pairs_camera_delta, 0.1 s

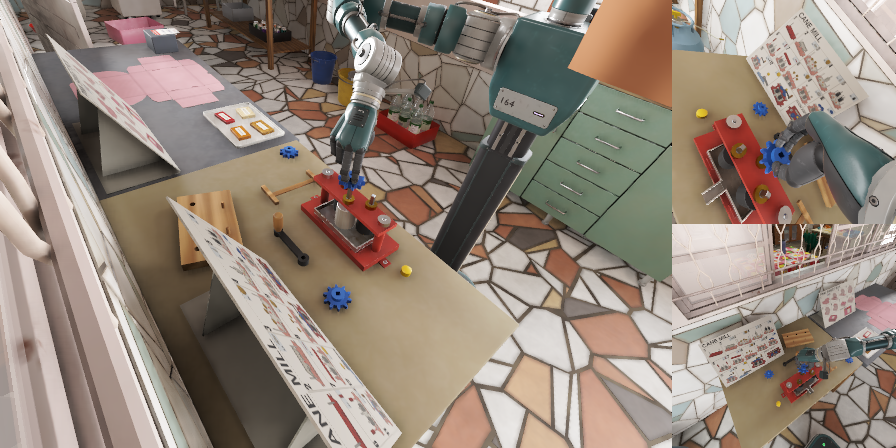R 38 -110 694, -11 70 70, -35 64 -69, 20, tips 14 28 124, 24 62 125, 6 63 125, -10 43 56, -22 41 51. Base. Camera 592, 11 -70 -71

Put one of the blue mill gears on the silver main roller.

position x=-1 y=+8 z=+7 grip=-15 thumb thumb_x=+1 thumb_y=+20 thumb_z=-6 index index_x=-2 index_y=-10 index_z=-3 middle middle_x=+0 middle_y=-10 middle_z=-4 ring ring_x=+0 ring_y=+0 ring_z=+0 little little_x=+1 little_y=+0 little_z=+1 | base forward=+0 left=+0 turn_left=+0.0
